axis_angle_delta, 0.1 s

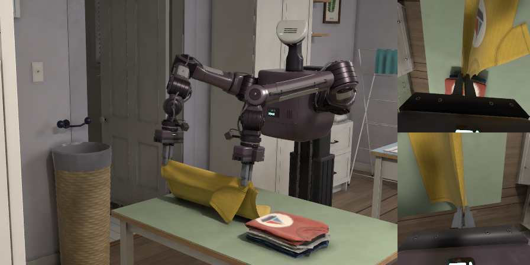R 570 -205 959, 14 0 -99, 99 0 14, 4. L 570 181 959, 14 0 -99, -99 0 -14, 4. Base. Camera 1924 1282 1455, -70 -69 -19, -70 71 1

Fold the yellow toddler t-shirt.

right position: 0.4 -0.1 2.6; rotation: -0.08 -1.00 0.00 2.4; gripper: 0.4
left position: 0.4 -0.1 2.5; rotation: 0.07 -1.00 0.00 2.8; gripper: 0.4
base: 0.0 0.0 0.0
